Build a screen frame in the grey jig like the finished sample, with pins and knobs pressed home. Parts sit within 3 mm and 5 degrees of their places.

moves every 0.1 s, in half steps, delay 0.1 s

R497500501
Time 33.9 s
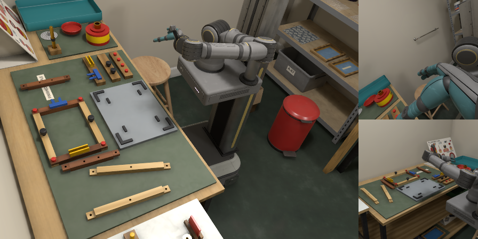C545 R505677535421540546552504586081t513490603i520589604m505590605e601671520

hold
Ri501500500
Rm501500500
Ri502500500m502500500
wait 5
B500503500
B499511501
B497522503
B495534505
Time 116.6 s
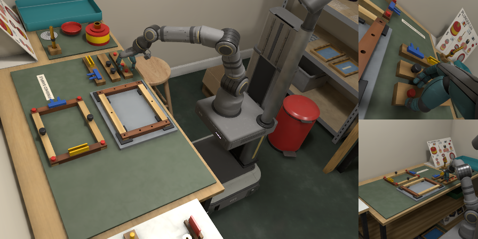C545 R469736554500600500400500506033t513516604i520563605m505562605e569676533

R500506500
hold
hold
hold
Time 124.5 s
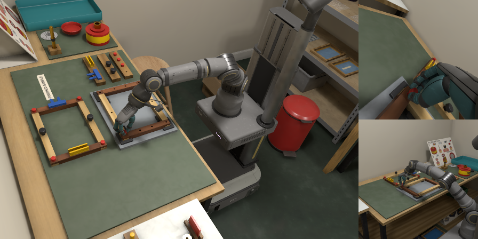C545 R477732456497600499422497438006t513528604i520547605m504548605e567688510

R497510501
R497508501
R497508501
hold
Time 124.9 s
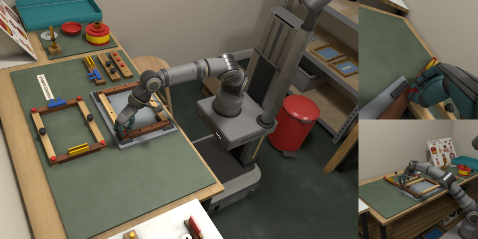C545 R477732456497600499422497438006t513529604i519547605m504548605e567688510

hold
R499502502t500513496i499494498m501491496
R499498502t500504499i500498499m500497499
Rt500499500i500501500m500501500
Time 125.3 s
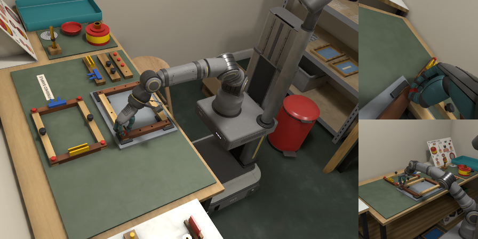C545 R477732456498600499422498438007t513528604i520547605m505549606e567688510

R498498499t500499500i500502500
Rt500499500i500502500m500502500
Rt500498500i500502500m499502500
Rt500495500i500507500m499507500
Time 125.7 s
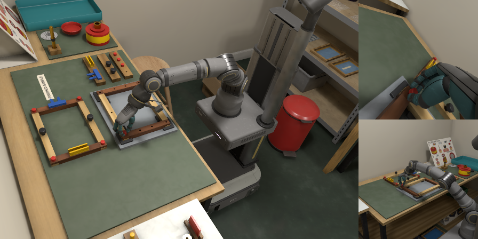C545 R477732455498600499422498438012t513526604i520549605m504551606e567688510

R499498502t500488500i500512500m500512499
R499496502t500490500i500511500m501510499
R499492502t500495500
R499486502i500503500m501502500
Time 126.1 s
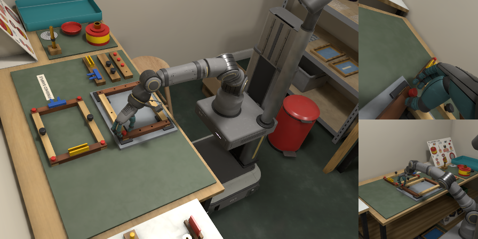C545 R477732455498600499422498438033t513516604i520561605m504562605e567688510

R499482502m501501500
R496478500501500498500m501500500
R493478497500500496500
R484482492
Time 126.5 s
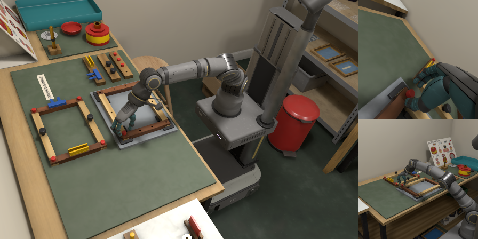C545 R476729455498600500422498438033t513516604i520562605m505562605e566689510

R475488486500500496500
R470496484
R472502485
R481510488
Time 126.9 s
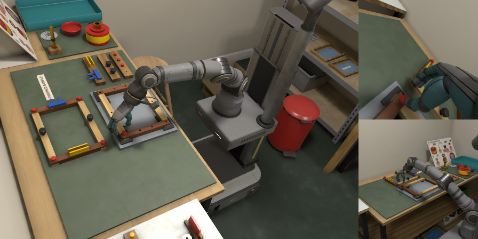C545 R473728453500600500422500438033t513516604i520562605m505562605e559694509

R490514494
R494520498
R498520499
R500522500
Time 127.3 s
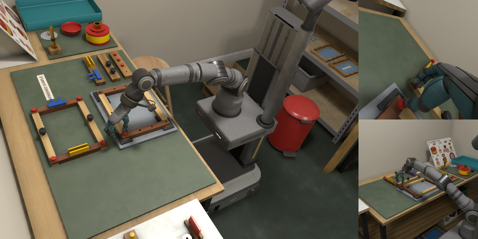C545 R472730452500600499422500438033t513517604i520562605m505562605e558695508

R500526500
R497532501
R496534500t498499501
Rt498498501
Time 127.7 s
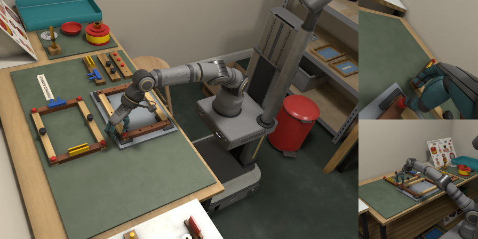C545 R472731452500600499422500438032t514518604i520562605m505562605e558695508

Rt497498501
hold
Rt497496501
Rt497494501
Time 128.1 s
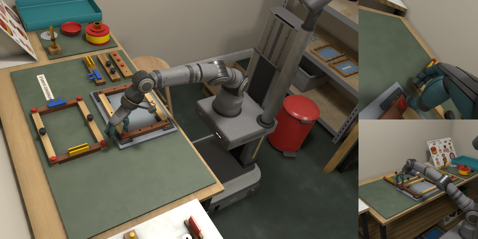C545 R472732452500600499422500438028t514521603i520562605m505562605e558695508

Rt497492502
R496520500t497491502
R496500500t497490502
R495478507t497489501
R492462538502504501500t497488501
R491450574499510502500
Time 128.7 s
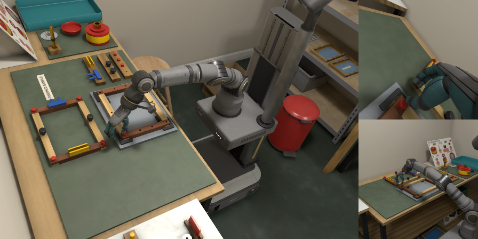C545 R472731452501600500422501438034t512515605i520562605m505562605e558695509

R490456608499516502500t501501500
R490476629500522500500t502505499
R490490642500524500500t502506499e542446540
R488498648500528500500
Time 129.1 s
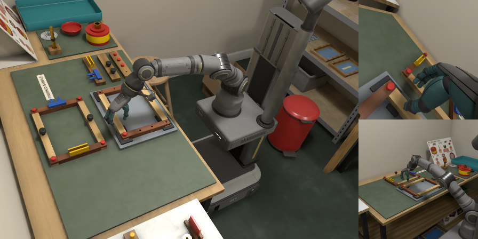C545 R470725468500600499417500445036t512514605i520562605m505562605e563687515

R487502649500530500500
R487502649500534500500
R487502649503536499500
R489502650503538499500
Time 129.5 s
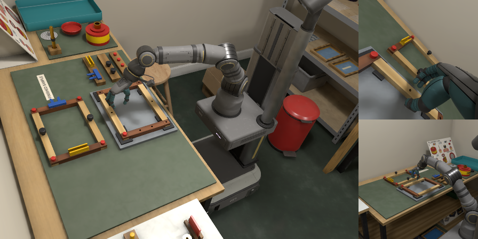C545 R468725490500600499409499458033t513516604i520562605m505562605e568681521

R487502649503538499500
R487502649500538500500
R487502649500538500500
R487502649500538500500
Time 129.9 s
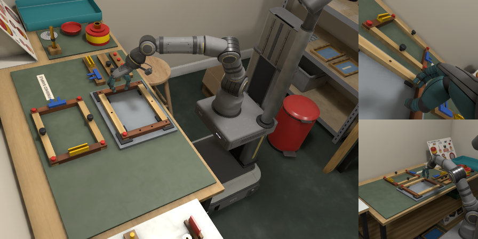C545 R466725512500600499403500477033t513516604i520562605m505562605e569678526

R488502648500536500500
R487502649500534500500e485500518
R488502648500530500500
R488504648503528499500
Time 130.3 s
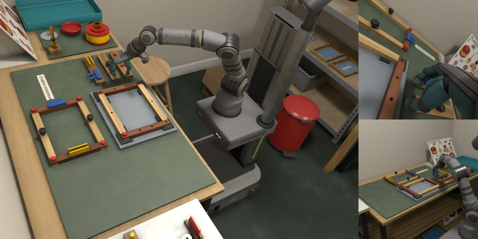C545 R464726535500600499400500496033t513516604i520562605m505562605e568677529

R487508643502524501500
R488514637500522500500
R491526610500518500500
R493532579
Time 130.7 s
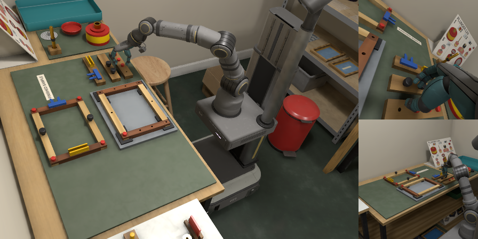C545 R463727556500600499400500509033t513516604i520562605m505562605e563679533

R495528545
R498518523
hold
hold
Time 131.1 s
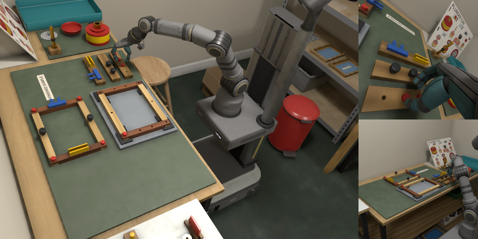C545 R462731564500600499401500512033t513516604i520562605m505562605e561679534

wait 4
R499500497
hold
hold
hold
R503504499500502500500
R504508500
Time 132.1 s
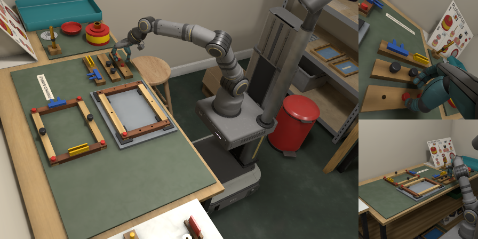C545 R462731564500600499401500513033t513516604i520562605m505562605e561679534

R506516500
R504522500
R504526500501500498500
R502528501
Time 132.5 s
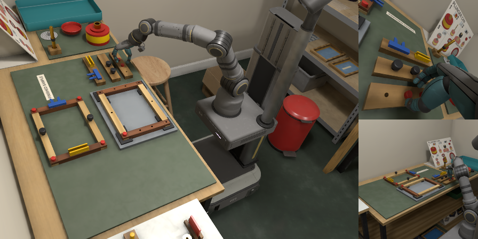C545 R463734564500600499401500513033t513516604i520562605m505562605e561679534

R500524500
R500518500
R500510500
hold
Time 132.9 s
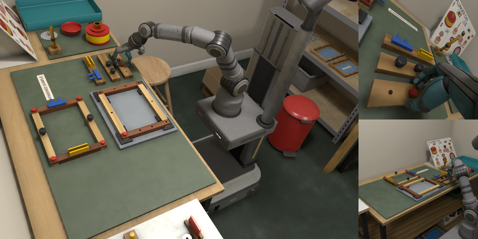C545 R463737564501600500401501513033t513516604i520562605m505562605e561679534

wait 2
Rt500502500i500498500m500498500
Rt500504500i500496500m500495500
R498500499i500496500
Rt500504500i500496500m500495500
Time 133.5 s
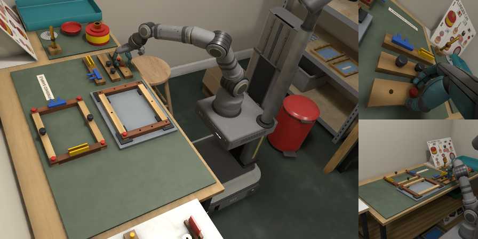C545 R463737564500600500401501513029t513518604i520559605m505559605e561679534

Rt500503500i500496500m500495500
Rt500503500i500496500m500495500
R500500500t500504500i500496500m500495500
Ri500496500m500495500
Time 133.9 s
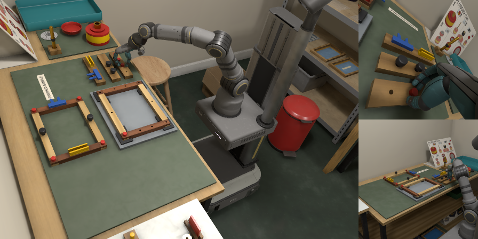C545 R463737564501600500401501513020t513522604i520555605m505554605e561679534

Rt500504500i500496500m500495500
Rt500504500i500495500m500495500
Rt500504500i500495500m500500499
Rt500502500i500495500m500501499
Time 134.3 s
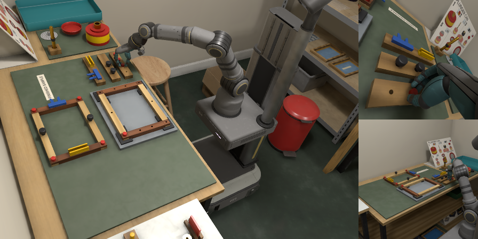C545 R463737564500600500401500513012t513525604i520550605m505550606e561679534

Rt500499500i500495500
Rt500501500i500499500m500499500
Rt501509498i499497499m500496499
Rt501515496i498495497m500493498
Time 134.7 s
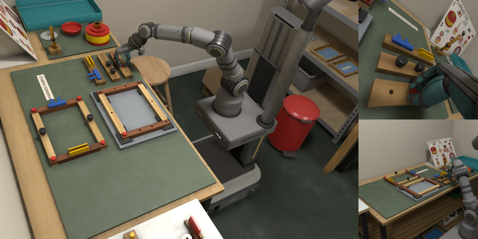C545 R463737564500600500401500513011t513525605i520547606m505551605e561679534

Ri498494497
Ri499493497m499492497
hold
hold
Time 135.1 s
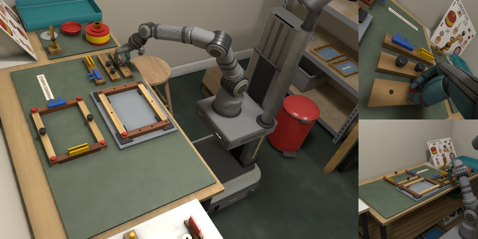C545 R463737564501600500401501513007t513528604i520546605m505550605e561679534

hold
hold
R500486500
R500472500
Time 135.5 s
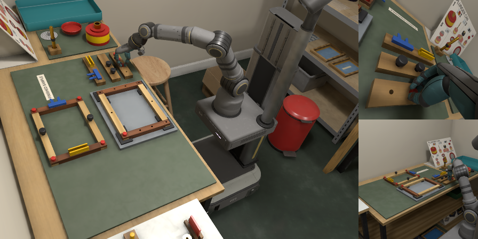C545 R463737564501600500401501513007t513528604i520545605m505549605e561679534

R501454496500498500500
R507446488500494500500
R523448462500490500500i499496499e537482497
R541454432500484500500e561472498
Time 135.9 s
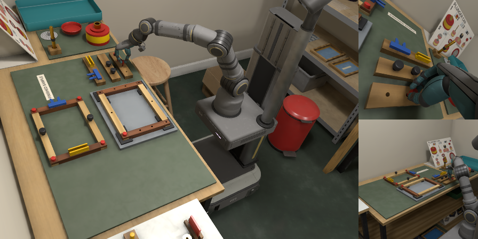C545 R464730562500600500401500511007t513528604i520545605m505549605e563678534

R557466402500478500500e583466507
R568476387500474500500e594464524
R572486380500470500500t500514495i498495498m500492496
R576492377500466500500t500513495
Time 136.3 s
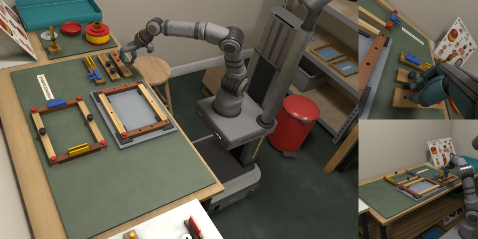C545 R473725547500600500400500499007t513528604i520545605m505550605e576673537

R576498375499460497500t500514495m500491496
R575498373499458497500t500512496m500492496
R575498373499454497500t500514495m500491496
R575494374500454500500t501516494i499494497
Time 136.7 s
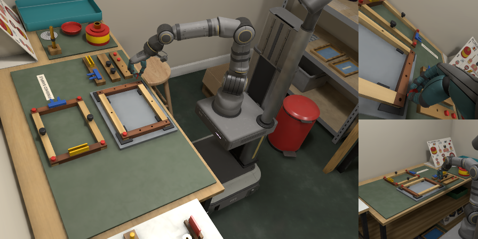C545 R485725528501600500402500478007t513528604i520545605m505550605e585671553

R576492375500454500500t501518493i499493497m500490495
R576492375500454500500
R576492375500456500500m499489495
R576494375500460500500
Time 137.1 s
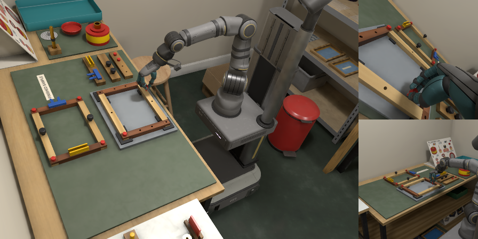C545 R496724509500600500410500456006t513529604i521545605m506550605e587671559

R576494375501464498500
R576496375499466497500
R574500376499470497500
R568508385498474499500
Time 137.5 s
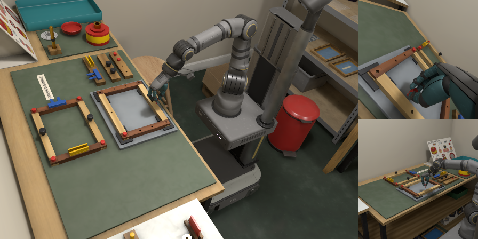C545 R508723490501600501420501440005t513529604i521545605m505550605e587671557

R555520408498480499500t500514495i498495498
R541528434498486499500t500512496i498496499m500490495
R523526462t500511496i498497499
Rm500491495
